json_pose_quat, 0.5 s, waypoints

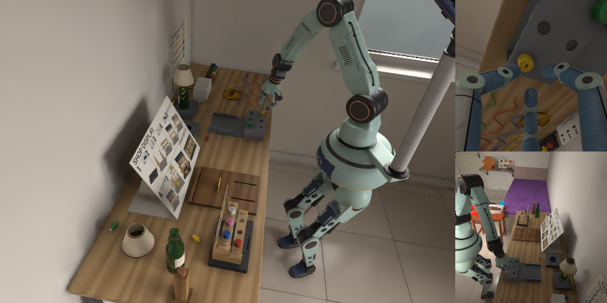R 243 -380 116, 18 -6 -98, 91 -36 19, 30, tips 0 -23 147, 20 11 146, -20 12 147. Base. Camera 793 870 971, -22 -72 -66, -97 22 9
{"arm": {"position": [0.243, -0.380, 0.116], "rotation": [0.077, 0.822, 0.561, 0.056], "gripper": 0.030, "thumb": [0.000, -0.023, 0.147], "index": [0.020, 0.011, 0.146], "middle": [-0.020, 0.012, 0.147]}, "base": [0.000, 0.000, 0.000]}

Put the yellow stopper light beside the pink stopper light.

{"arm": {"position": [0.241, -0.379, 0.083], "rotation": [0.077, 0.822, 0.561, 0.055], "thumb": [0.000, -0.024, 0.147], "middle": [-0.020, 0.011, 0.146]}}
